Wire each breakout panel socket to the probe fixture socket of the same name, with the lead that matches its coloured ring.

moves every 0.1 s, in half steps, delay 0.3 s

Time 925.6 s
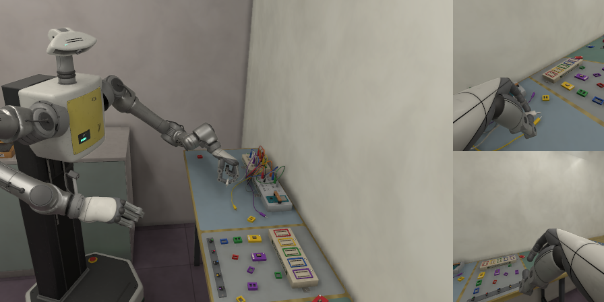C525 R444654466557567547581462456008t517533622i519568624m507546580r489544571e324584452 L514692592502596473401506513000t518459621i519439623m507451568r489454561e448675682

L557486539548506487500t501487495i502512494m500500499e540440483
L557492539550506489500t501489496i502510495
L557496539550506489500t501488495i502511494
L558500541548508487500t501485494i502513493
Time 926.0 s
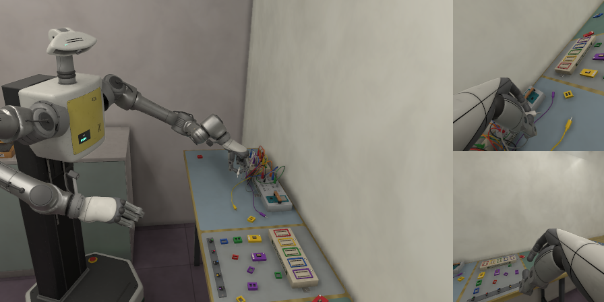C525 R444653466557567547581462456008t517533622i519568624m507546580r489544571e324583452 L524686600509599504402508520000t518459621i519439623m507451568r489453560e456664680

L559502542546508487500t502483492i503516491m500500501
L564508546546508487500t502481491i504518490
L566524547544508488500t502479490i504520488
L563544547541506490500t502479490
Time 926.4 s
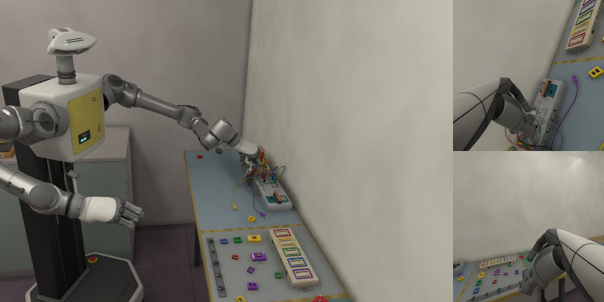C525 R444654466557567547581462456008t517533622i519568624m507546580r489544571e324583452 L538685610519590540404507528000t518459622i519439623m507451567r489453560e463654675

L551562539532506492500t502479490e502510470
L531574524519504492500t502479490e496522472
L513568513509504495500t502479490
L501552504t502479490
